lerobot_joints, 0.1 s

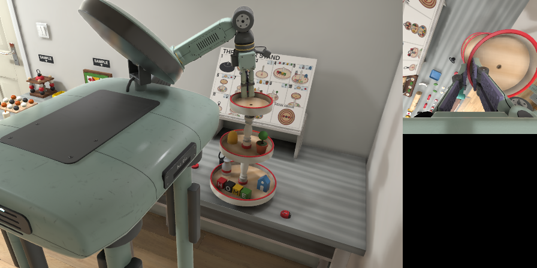R joints -40 118 51 93 56 115 -12, 603 -125 394, 7 -11 -99, -87 -49 -1, 10. Torso joints 619. Base. Camera -427 -422 816, 79 36 -49, 42 -91 1
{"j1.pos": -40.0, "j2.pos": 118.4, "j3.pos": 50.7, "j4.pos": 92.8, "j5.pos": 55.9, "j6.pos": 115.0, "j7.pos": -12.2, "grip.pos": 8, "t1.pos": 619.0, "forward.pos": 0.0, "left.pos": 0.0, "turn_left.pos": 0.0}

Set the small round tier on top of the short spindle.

{"j1.pos": -40.1, "j2.pos": 118.1, "j3.pos": 50.8, "j4.pos": 93.1, "j5.pos": 56.0, "j6.pos": 114.9, "j7.pos": -12.2, "grip.pos": 0, "t1.pos": 619.0, "forward.pos": 0.0, "left.pos": 0.0, "turn_left.pos": 0.0}
